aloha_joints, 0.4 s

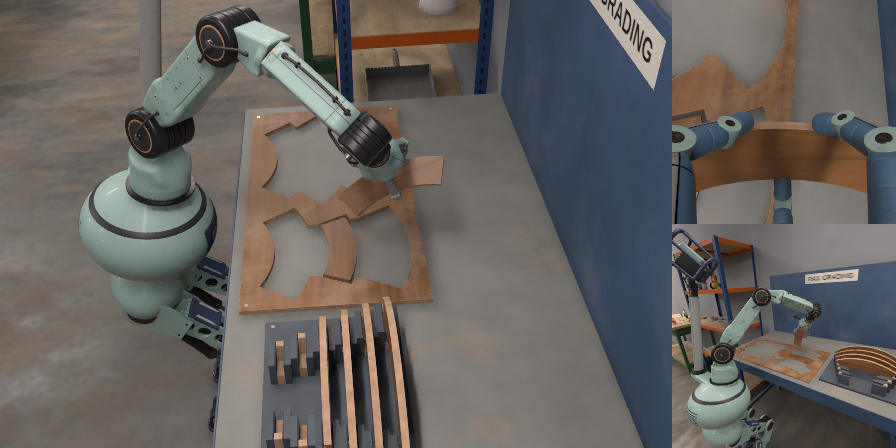R joints 42 27 78 45 87 -35, 470 -209 163, 22 62 -75, 95 -32 1, 67, tips 0 -38 145, 31 18 146, -44 24 146. Torso joints 180. Base. Camera 353 -1494 1115, 0 76 -65, 100 -4 -5
[0.726, 0.477, 1.366, 0.780, 1.519, -0.602, 0.47, 0.000, -0.038, 0.145, 0.031, 0.018, 0.146, -0.044, 0.024, 0.146, 0.180, 0.000, 0.000, 0.000]

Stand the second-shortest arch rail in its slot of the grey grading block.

[0.982, 0.530, 1.387, 0.959, 1.595, -0.602, 0.36, -0.001, -0.033, 0.144, 0.022, 0.022, 0.144, -0.023, 0.012, 0.142, 0.180, 0.000, 0.000, 0.000]
